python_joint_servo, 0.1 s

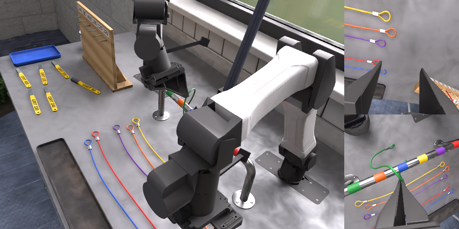R joints 49 8 88 72 70 66, 208 14 180, -14 37 -92, 29 90 32, 2. L joints 2 25 77 78 92 -2, 397 297 107, -1 3 -100, 6 100 3, 75. Camera 706 494 633, -55 -58 -61, -75 66 5
right.servo_j([0.847, 0.139, 1.542, 1.260, 1.216, 1.150])
right.gripper.move(0.002)
left.servo_j([0.027, 0.436, 1.351, 1.367, 1.599, -0.036])
left.gripper.move(0.075)

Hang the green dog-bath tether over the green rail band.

right.servo_j([0.788, 0.042, 1.654, 1.273, 1.209, 1.081])
right.gripper.move(0.000)
